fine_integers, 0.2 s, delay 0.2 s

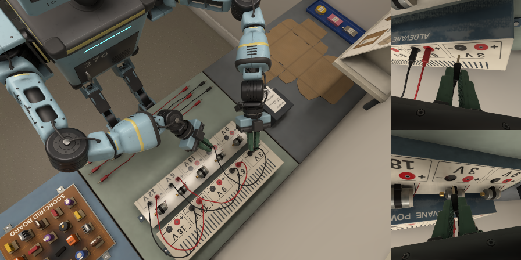R 589 80 82, 64 37 -67, -51 86 -1, 10. L 704 189 139, 65 -37 -67, 49 87 -1, 10. Base. Camera 721 -186 923, -24 30 -92, 66 74 7
58894,7992,8198,-6190,22349,2611,977,70431,18857,13893,5896,22394,-2706,976,0,0,0

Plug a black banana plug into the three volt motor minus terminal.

58884,7889,7311,-6193,22357,2602,0,70413,18962,13177,5907,22401,-2703,0,-9,-1,0
